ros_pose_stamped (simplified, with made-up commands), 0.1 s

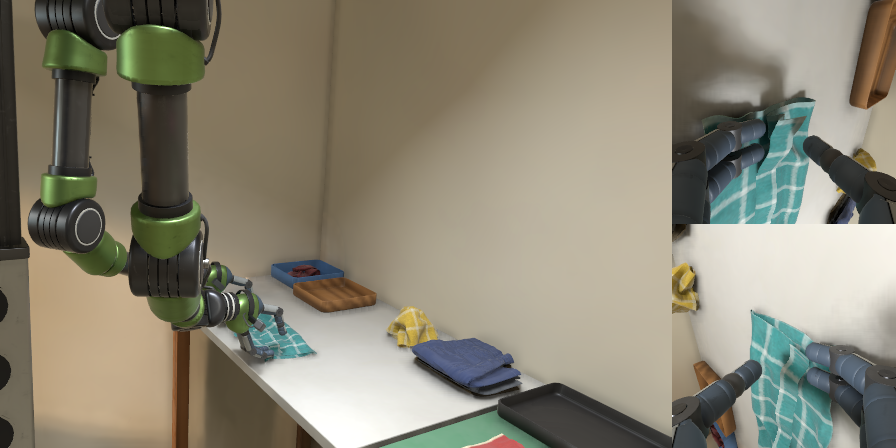R 455 141 842, 71 7 -70, -70 -7 -71, 37, tips 0 -27 145, 12 27 147, -12 26 147. L 483 358 841, 71 -5 -71, 70 -5 71, 31, tips 0 25 145, 12 -24 146, -12 -24 147. Base. Camera -159 -983 1376, 55 81 -20, 83 -55 6
right_pose: {position: {x: 0.4548, y: 0.1410, z: 0.8421}, orientation: {x: -0.685, y: 0.619, z: -0.257, w: 0.285}}
right_gripper: {position: 0.0367}
right_thumb: {thumb_x: 0.0000, thumb_y: -0.0274, thumb_z: 0.1453}
right_index: {index_x: 0.0115, index_y: 0.0265, index_z: 0.1469}
right_middle: {middle_x: -0.0115, middle_y: 0.0264, middle_z: 0.1468}
left_pose: {position: {x: 0.4826, y: 0.3576, z: 0.8413}, orientation: {x: 0.676, y: 0.629, z: 0.262, w: 0.280}}
left_gripper: {position: 0.0314}
left_thumb: {thumb_x: 0.0000, thumb_y: 0.0248, thumb_z: 0.1453}
left_index: {index_x: 0.0115, index_y: -0.0237, index_z: 0.1465}
left_middle: {middle_x: -0.0115, middle_y: -0.0238, middle_z: 0.1466}
base: {forward: 0.0000, left: 0.0000, turn_left: 0.000}

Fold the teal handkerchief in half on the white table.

right_gripper: {position: 0.0373}
right_thumb: {thumb_x: 0.0000, thumb_y: -0.0278, thumb_z: 0.1457}
right_index: {index_x: 0.0115, index_y: 0.0269, index_z: 0.1469}
right_middle: {middle_x: -0.0115, middle_y: 0.0261, middle_z: 0.1469}
left_pose: {position: {x: 0.4819, y: 0.3580, z: 0.8439}, orientation: {x: 0.678, y: 0.631, z: 0.257, w: 0.274}}
left_gripper: {position: 0.0317}
left_index: {index_x: 0.0115, index_y: -0.0242, index_z: 0.1466}
left_middle: {middle_x: -0.0115, middle_y: -0.0245, middle_z: 0.1467}
